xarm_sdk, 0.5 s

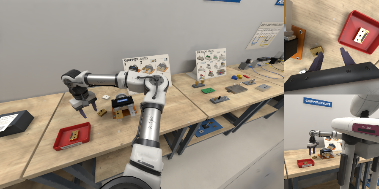R 712 103 960, 0 1 -100, -49 87 1, 56. Base. Camera 250 -34 1385, 73 -31 -61, -39 -92 0
arm.set_servo_cartesian([712.3, 103.0, 959.8, 179.5, 0.2, -150.4])
arm.set_gripper_position(430)
base.move(0.0, 0.0, 0.0)

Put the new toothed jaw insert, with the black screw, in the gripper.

arm.set_servo_cartesian([735.9, 72.3, 959.3, 179.6, 0.0, -197.8])
base.move(-0.1, 0.1, 0.0)
